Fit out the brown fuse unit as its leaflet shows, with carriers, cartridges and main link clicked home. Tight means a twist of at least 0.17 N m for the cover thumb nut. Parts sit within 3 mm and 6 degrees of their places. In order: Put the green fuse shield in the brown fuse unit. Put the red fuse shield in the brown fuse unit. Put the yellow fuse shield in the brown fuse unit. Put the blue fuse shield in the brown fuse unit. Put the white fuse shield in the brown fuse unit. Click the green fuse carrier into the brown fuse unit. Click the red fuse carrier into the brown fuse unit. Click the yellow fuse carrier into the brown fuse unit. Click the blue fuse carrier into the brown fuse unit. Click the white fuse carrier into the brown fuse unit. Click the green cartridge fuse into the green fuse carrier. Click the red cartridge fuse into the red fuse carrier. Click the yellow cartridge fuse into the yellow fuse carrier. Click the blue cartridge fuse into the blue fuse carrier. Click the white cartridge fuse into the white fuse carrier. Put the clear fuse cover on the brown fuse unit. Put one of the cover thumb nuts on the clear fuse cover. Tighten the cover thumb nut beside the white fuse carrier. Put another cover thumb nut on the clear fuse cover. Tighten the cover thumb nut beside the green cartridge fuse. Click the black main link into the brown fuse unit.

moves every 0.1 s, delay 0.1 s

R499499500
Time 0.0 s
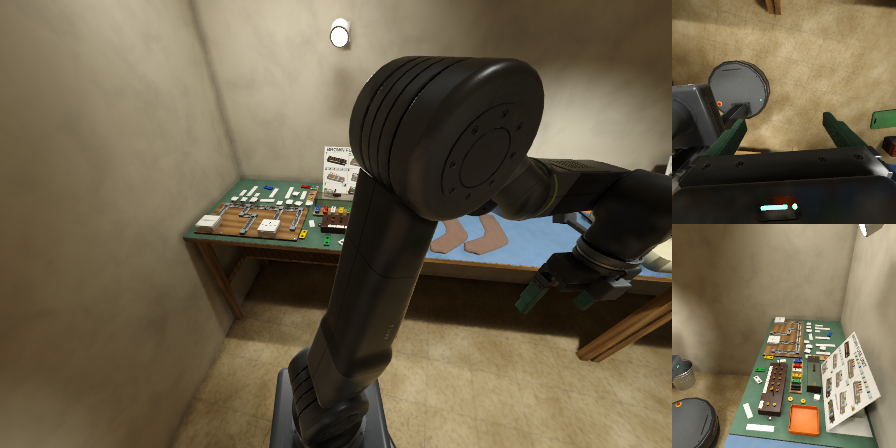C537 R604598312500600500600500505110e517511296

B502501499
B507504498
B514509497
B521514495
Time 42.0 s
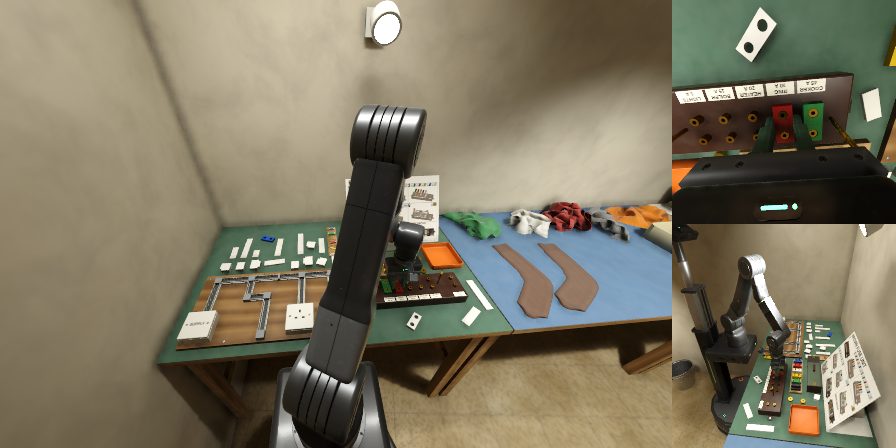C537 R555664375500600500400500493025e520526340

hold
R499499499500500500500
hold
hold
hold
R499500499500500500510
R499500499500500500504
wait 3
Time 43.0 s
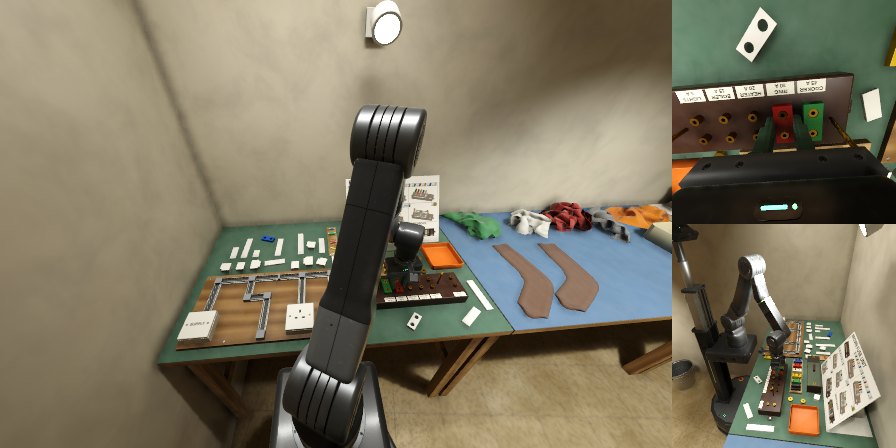C537 R555664375500600500400500493033e520526340

hold
hold
hold
hold
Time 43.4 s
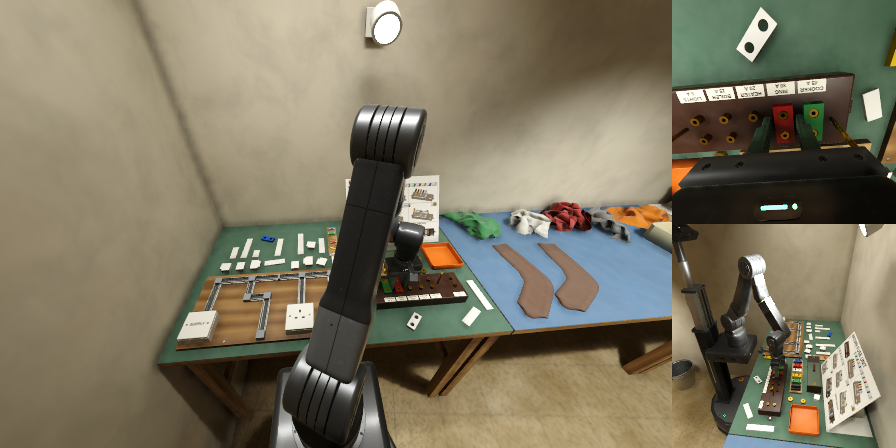C537 R555664375500600500400500493029e520526340

hold
R499491499
R498481497
R496466494
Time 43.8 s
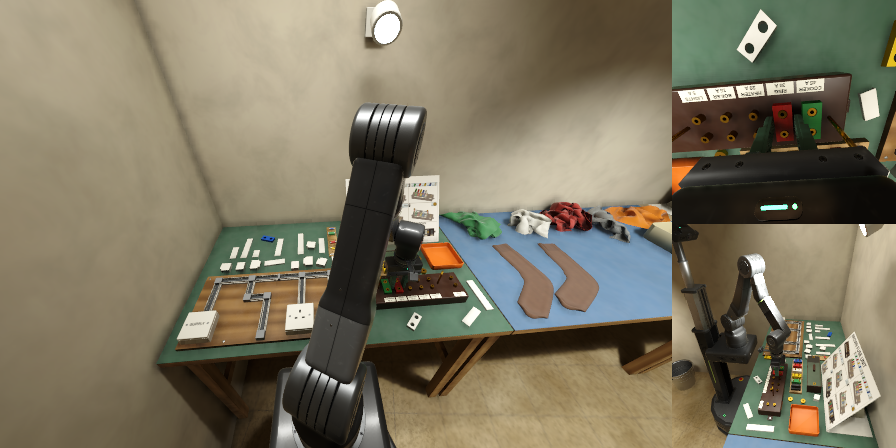C537 R554660374500600500400500493029e519524337

R494458489500498500540
R490466481500487500500
R486482473500475500500
R483494469500470500500
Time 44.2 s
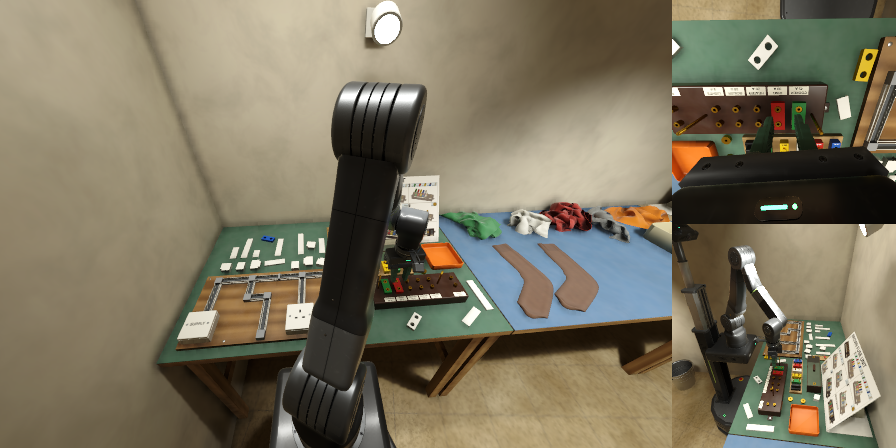C537 R551647367500600501403500474029e512516323

R481499469500469500500
R474502468499464500500
R466503469499459500500
R459503475500458500500
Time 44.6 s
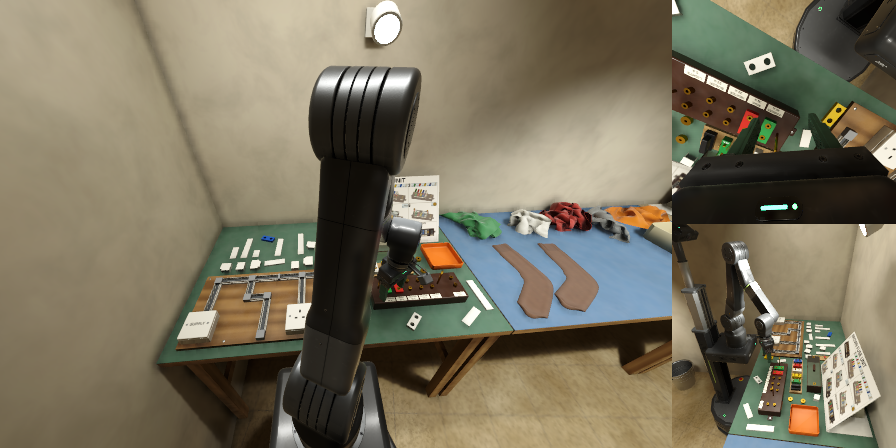C537 R540647354500600500430500429069e506512314

R455502482500458500500
R452502490499457500500
R453504496499459501500
R463513499500469501500
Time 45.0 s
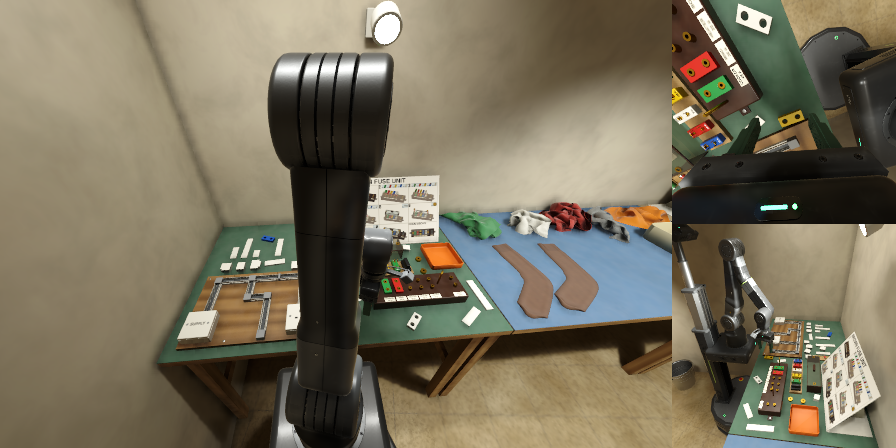C537 R520649349501600500485500401069e498511308

R474521500500481501500
R487523500500492501500
R495519501500498500500
R499512500500500500500
